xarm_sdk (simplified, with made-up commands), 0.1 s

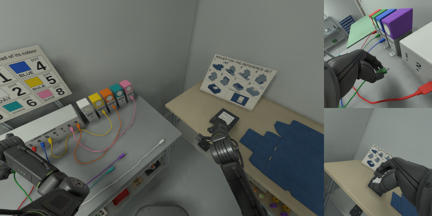R 466 -231 1015, 52 2 -85, 76 -48 45, 21, tips 13 22 104, 20 56 106, 5 57 105, -8 34 56, -18 33 50. L 298 661 921, 19 17 -97, 66 -75 0, 8, tips 11 -29 104, 20 -48 106, 5 -50 105, -8 -36 47, -18 -35 43. Base. Head 0 48. Camera 131 1 1513, 67 0 -74, 0 -100 0
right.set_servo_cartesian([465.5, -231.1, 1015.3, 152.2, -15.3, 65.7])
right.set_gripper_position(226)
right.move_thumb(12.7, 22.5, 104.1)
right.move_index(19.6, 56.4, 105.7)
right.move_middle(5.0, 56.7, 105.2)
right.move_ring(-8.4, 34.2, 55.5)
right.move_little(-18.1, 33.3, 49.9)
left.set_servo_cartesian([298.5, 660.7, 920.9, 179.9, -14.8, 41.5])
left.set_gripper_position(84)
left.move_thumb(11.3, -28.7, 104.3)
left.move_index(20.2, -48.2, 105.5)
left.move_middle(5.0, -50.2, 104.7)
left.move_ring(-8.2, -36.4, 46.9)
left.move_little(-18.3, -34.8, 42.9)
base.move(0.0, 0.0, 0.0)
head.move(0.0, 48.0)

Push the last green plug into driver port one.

right.set_servo_cartesian([465.6, -231.0, 1015.2, 152.2, -15.4, 65.7])
right.move_thumb(12.7, 21.7, 104.7)
right.move_index(19.6, 56.7, 105.8)
right.move_middle(4.9, 56.9, 105.3)
right.move_little(-17.5, 33.4, 49.1)
left.set_servo_cartesian([309.7, 671.7, 913.9, 180.1, -14.5, 45.3])
left.set_gripper_position(0)
left.move_thumb(14.1, -46.6, 97.4)
left.move_index(18.2, -40.0, 102.4)
left.move_middle(5.1, -42.0, 100.9)
left.move_ring(-8.3, -36.6, 46.8)
left.move_little(-18.0, -34.6, 43.3)
base.move(0.1, -0.1, 0.0)
